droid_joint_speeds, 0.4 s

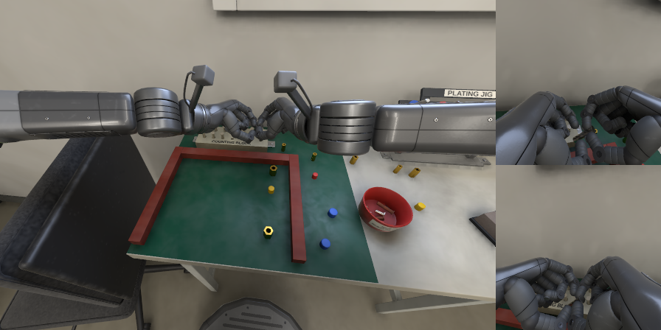R joints 117 34 -103 119 44 -49 128, 521 36 112, 14 67 -72, 99 -9 11, 0, tips 17 36 106, 19 54 108, 7 45 63, -10 42 56, -22 42 51. L joints 121 49 -113 118 58 -27 112, 521 38 103, 0 -77 -64, -100 0 0, 9, tips 18 -30 107, 18 -64 108, 6 -44 74, -10 -39 64, -22 -39 59. Torso joints 180. Base. Camera 161 11 407, 64 9 -76, 12 -99 -2

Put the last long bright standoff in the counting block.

[0.05, 0.05, 0.00, 0.01, 0.10, 0.03, -0.08, 1.00, 0.000, 0.000, 0.000, 0.000, 0.000, 0.000, 0.000, 0.000, 0.000, 0.000, 0.000, 0.000, 0.000, 0.000, 0.000, 0.01, 0.06, -0.04, 0.00, 0.04, 0.05, -0.08, 0.91, 0.000, 0.000, 0.000, 0.000, 0.000, 0.000, 0.000, 0.000, 0.000, 0.000, -0.002, 0.002, 0.000, 0.000, 0.003, 0.000, 0.000, 0.000, 0.000]
